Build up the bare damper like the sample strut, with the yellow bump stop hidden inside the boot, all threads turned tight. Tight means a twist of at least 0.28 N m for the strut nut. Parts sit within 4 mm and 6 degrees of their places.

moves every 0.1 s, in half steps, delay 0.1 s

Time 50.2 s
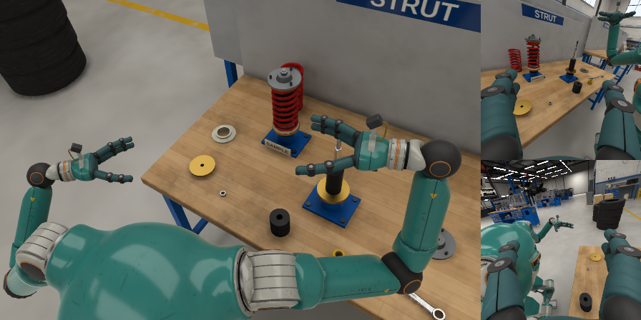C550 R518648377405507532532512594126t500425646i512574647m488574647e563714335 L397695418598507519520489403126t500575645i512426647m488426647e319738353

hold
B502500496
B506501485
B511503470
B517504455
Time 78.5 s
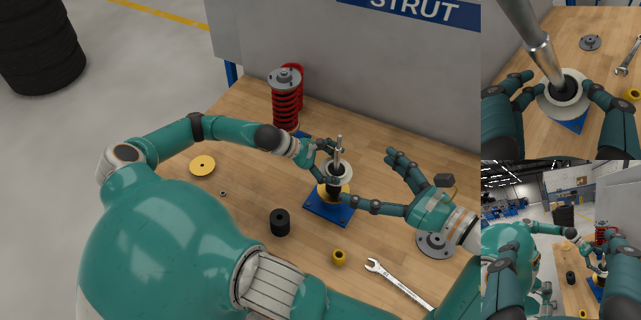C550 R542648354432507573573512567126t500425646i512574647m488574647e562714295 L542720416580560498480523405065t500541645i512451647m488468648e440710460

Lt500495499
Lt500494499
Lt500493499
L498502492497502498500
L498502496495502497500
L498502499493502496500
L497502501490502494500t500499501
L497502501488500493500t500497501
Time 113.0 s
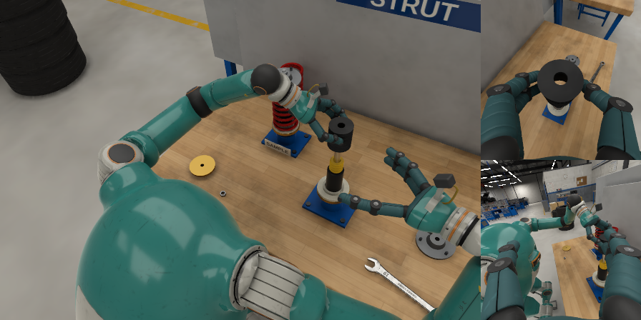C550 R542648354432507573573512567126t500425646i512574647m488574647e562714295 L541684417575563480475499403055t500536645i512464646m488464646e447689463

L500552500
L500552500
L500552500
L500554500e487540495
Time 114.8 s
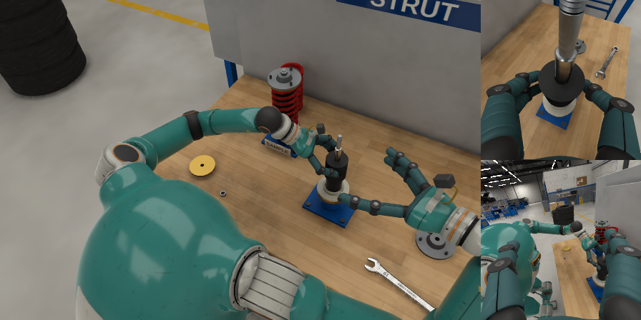C550 R542648354432507573573512567126t500425646i512574647m488574647e562714295 L541716417575563480475499403058t500539645i512464646m488464646e438710461

Lt500504500i500495500m500495500
R500500500 Lt500504500
hold
Lt500501500
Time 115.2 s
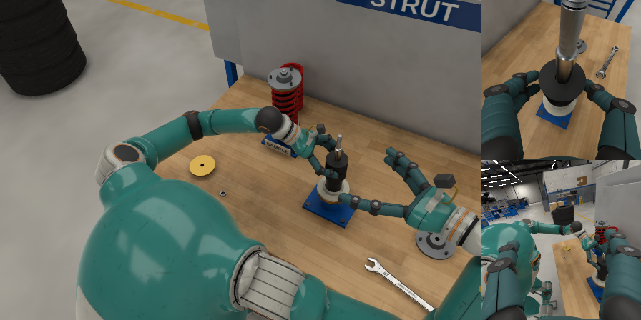C550 R542648354432507573573512567126t500425646i512574647m488574647e562714295 L541716417575563480475499403066t500542645i512460646m488459646e438710461

hold
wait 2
L482484503t500508500i500491500m500492500
L463468508t500516500i500483500m500483500
L449458512t500518500i500481500m500481500
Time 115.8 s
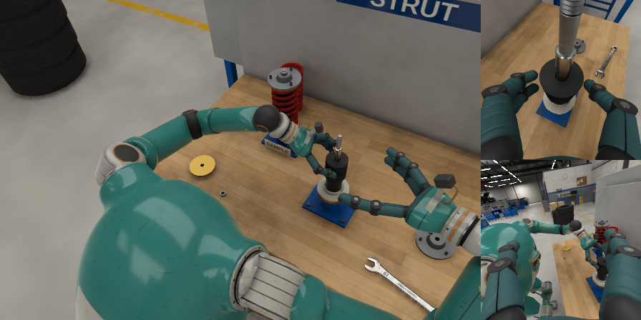C550 R542648354432507573573512567126t500425646i512574647m488574647e562714295 L538714417575563480475499403076t500547646i512454646m488454647e437709462

L444454516i500487500
L445458519
L446466524500498500500
L438476543500494500500
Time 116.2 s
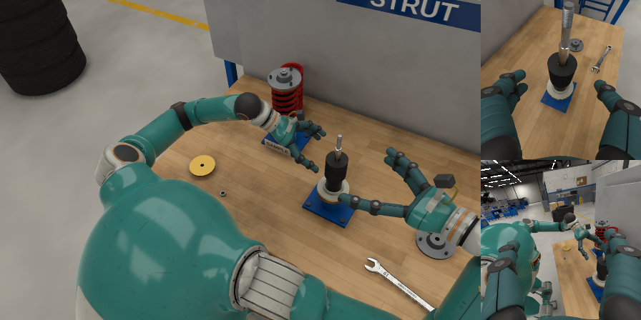C550 R542648354432507573573512567126t500425646i512574647m488574647e562714295 L527705421575563480476499403107t500562646i512439647m488439647e429705467

L429484563500492500500
L423492573500490500500e402500517
L422496578501488498500
L426498580499488497500
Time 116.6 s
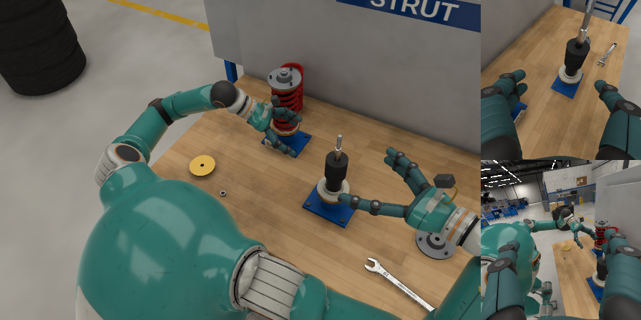C550 R542648354432507573573512567126t500425646i512574647m488574647e562714295 L511702435577563486482499402107t500563646i512439647m488438647e412703472

L428498583498488499500
L433500588500488500500
L440500592501486498500
L446500593501486498500
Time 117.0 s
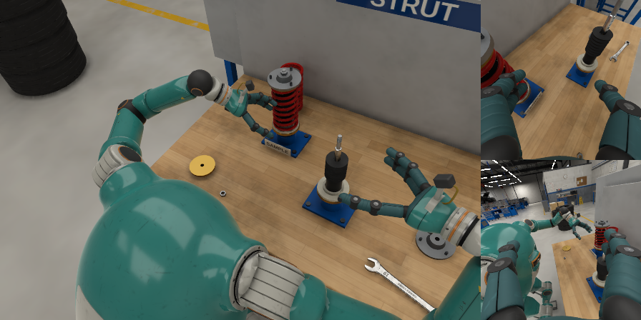C550 R542648354432507573573512567126t500425646i512574647m488574647e562714295 L496701454578562493491499400107t500563646i512439647m488438647e389701472

L451502596501486498500
L456502599501486498500
L461500602501488498500e466500487
L466500605501488498500
